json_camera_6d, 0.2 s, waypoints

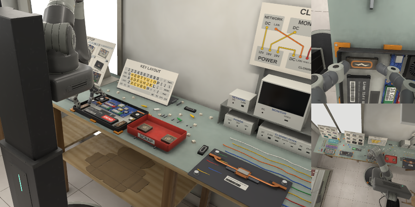R -398 -6 1591, -6 89 45, 61 -32 72, 54, tips 0 -40 176, 30 124 158, 0 37 178, -30 125 157. Base. Camera 768, 6 -89 -45
{"arm": {"position": [-0.398, -0.006, 1.591], "rotation": [-0.789, -0.314, 0.529, 0.612, -0.323, 0.722], "gripper": 0.054, "thumb": [0.000, -0.040, 0.176], "index": [0.030, 0.124, 0.158], "middle": [0.000, 0.037, 0.178], "ring": [-0.030, 0.125, 0.157]}, "base": [0.000, 0.000, 0.000]}

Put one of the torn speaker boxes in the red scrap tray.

{"arm": {"position": [-0.397, -0.005, 1.591], "rotation": [-0.788, -0.315, 0.529, 0.613, -0.324, 0.721], "gripper": 0.045, "thumb": [0.000, -0.035, 0.176], "index": [0.030, 0.125, 0.157], "middle": [0.000, 0.032, 0.178], "ring": [-0.030, 0.125, 0.157]}, "base": [0.000, 0.000, 0.000]}
